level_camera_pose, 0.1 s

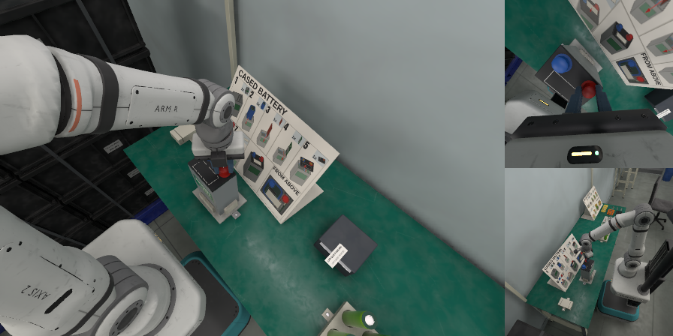R -75 527 316, 0 100 0, 100 0 6, 25. Base. Camera 1537, 0 86 51, 100 0 0
R481632329500600500600500506025 B500500500

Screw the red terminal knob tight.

R481633329500600500600500504040
